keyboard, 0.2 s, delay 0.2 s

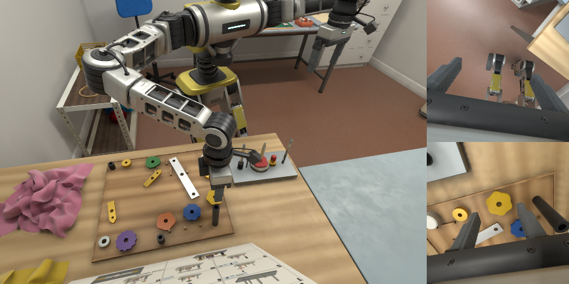R 19 506 333, 0 100 0, 17 0 -99, 59. L 371 316 692, 0 100 0, -84 0 -55, 110. Base. Camera 571, 2 71 71, 100 -2 0

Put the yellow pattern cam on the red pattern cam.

R> f1
